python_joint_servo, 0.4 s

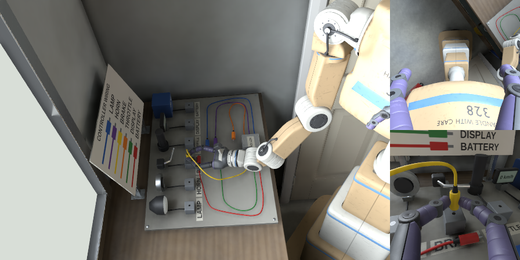R joints 10 -6 43 47 29 30 97, 331 -597 935, 41 -89 -18, -91 -42 0, 9, tips 0 -14 146, 0 12 146. L joints 161 -12 -117 81 -48 74 -75, 284 -3 1446, 0 0 -100, 0 -100 0, 126, tips 0 75 146, 0 -74 147. Torso joints 737. Base. Camera 851 -1 2090, -42 -45 -79, -63 77 -10
right.servo_j([0.176, -0.110, 0.742, 0.827, 0.505, 0.524, 1.698])
right.gripper.move(0.009)
right.move_thumb(0.000, -0.014, 0.146)
right.move_index(0.000, 0.012, 0.146)
left.servo_j([2.804, -0.208, -2.049, 1.421, -0.843, 1.291, -1.301])
left.gripper.move(0.126)
left.move_thumb(0.000, 0.075, 0.146)
left.move_index(0.000, -0.074, 0.147)
torso.move(0.737)
base.move(0.000, 0.000, 0.000)

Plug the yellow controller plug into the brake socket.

right.servo_j([0.196, -0.098, 0.758, 0.771, 0.500, 0.558, 1.703])
right.gripper.move(0.000)
right.move_thumb(0.000, -0.006, 0.143)
right.move_index(0.000, 0.000, 0.141)
left.servo_j([2.804, -0.207, -2.048, 1.422, -0.843, 1.291, -1.301])
